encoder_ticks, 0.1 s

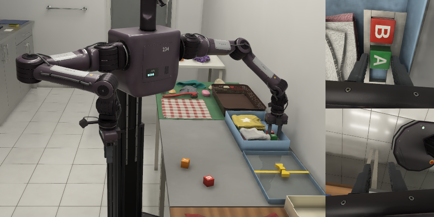R joints 92 95 -101 138 -84 -7 62, 282 -339 1011, 0 0 -100, -94 34 0, 30. L joints 75 79 -125 56 -44 23 -138, 311 685 841, 1 0 -100, 59 81 1, 40. Torso joints 830. Base. Camera 1364 -986 1705, -72 60 -37, 63 78 4
3097,3127,897,3613,1093,1971,2756,30,2901,2948,629,2685,1549,2305,476,40,830,0,0,2048

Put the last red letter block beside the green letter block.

3097,3128,897,3613,1093,1971,2756,30,2952,2982,642,2712,1488,2276,438,49,830,0,0,2048
